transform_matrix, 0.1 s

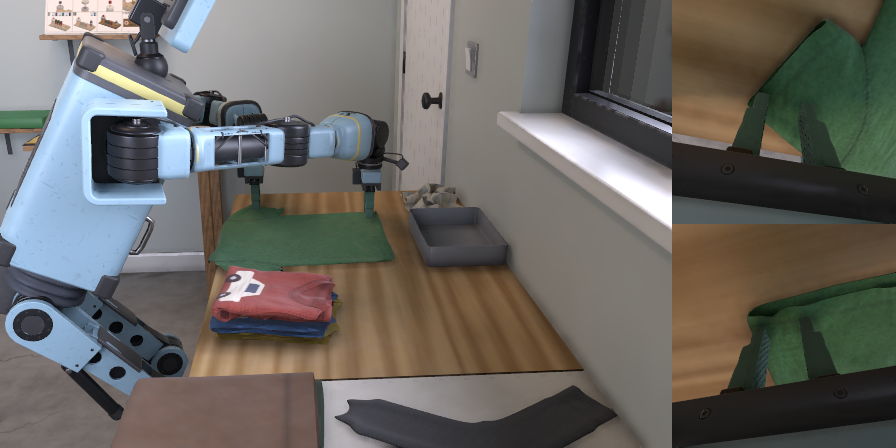R 643 22 20, -1 1 -100, -27 -96 0, 30. L 377 175 22, -1 1 -100, -26 -96 -1, 30. Base. Camera 37 -1469 602, 30 88 -36, 94 -33 0
right matrix: 0.962 -0.273 -0.012 0.643 -0.273 -0.962 0.006 0.022 -0.013 -0.003 -1.000 0.020; gripper: 0.030
left matrix: 0.965 -0.264 -0.006 0.377 -0.264 -0.965 0.014 0.175 -0.009 -0.012 -1.000 0.022; gripper: 0.030
base: 0.000 0.000 0.000

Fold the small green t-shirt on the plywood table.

right matrix: 0.962 -0.272 -0.011 0.644 -0.272 -0.962 0.006 0.023 -0.012 -0.003 -1.000 0.019
left matrix: 0.964 -0.264 -0.004 0.377 -0.264 -0.964 0.013 0.175 -0.008 -0.011 -1.000 0.022
